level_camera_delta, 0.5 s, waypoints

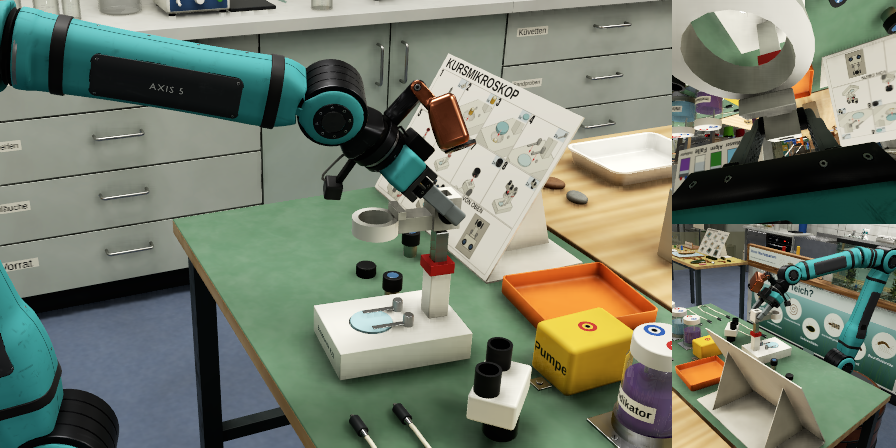R 153 473 1062, 69 69 21, -28 0 96, 55. Camera 685, 1 43 90, 100 -1 0

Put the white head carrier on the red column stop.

R500514500500500500490
